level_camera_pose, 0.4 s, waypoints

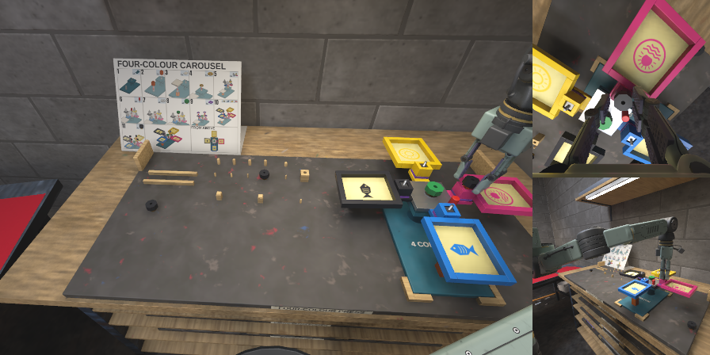R 455 387 417, 0 100 0, 51 0 -86, 36. Base. Camera 553, 0 68 73, 100 0 0
R614597354500600500551500414036 B500500500

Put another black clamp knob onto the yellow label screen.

R609590354500600500551500414036
